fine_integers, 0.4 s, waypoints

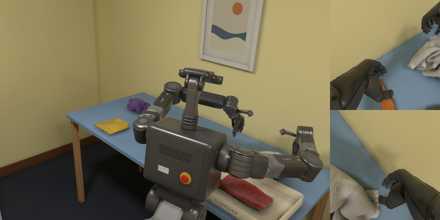R 689 -330 828, 0 0 -100, 99 17 0, 29, tips 15 25 125, 21 69 126, 4 69 126, -12 69 121, -28 72 109. L 568 -32 933, 0 0 -100, -100 5 0, 52, tips 15 -13 124, 21 -80 125, 4 -80 125, -12 -81 122, -27 -82 109. Base. Camera -958 -515 1721, 78 49 -40, 54 -84 3
68869,-33016,82806,-20180,-24012,-11,2866,1525,2528,12456,2102,6897,12562,409,6891,12581,-1236,6917,12131,-2764,7150,10895,56849,-3185,93258,-21613,22800,-2,5217,1513,-1325,12429,2099,-8039,12534,398,-8045,12533,-1250,-8051,12201,-2745,-8246,10892,0,0,0

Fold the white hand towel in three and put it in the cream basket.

67989,-32931,80506,-20253,-23936,2,2887,1537,2497,12462,2104,6930,12594,409,6885,12584,-1239,6911,12134,-2757,7135,10893,56855,-3170,93261,-21613,22802,8,5221,1523,-1301,12428,2095,-8058,12535,402,-8003,12529,-1247,-8069,12203,-2747,-8263,10890,-8,0,1
